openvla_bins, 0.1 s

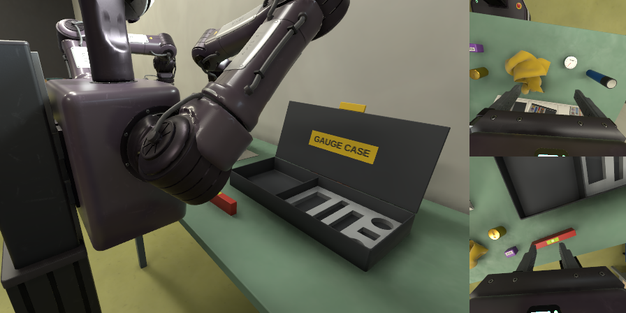R -31 -23 743, -1 93 36, 41 33 -85, 46. L -280 -171 1074, -1 94 35, -63 -28 73, 110. Base. Camera 1229, 1 -93 -36

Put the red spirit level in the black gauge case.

126 132 127 128 156 139 106 128 128 128 128 128 128 255 128 128 128
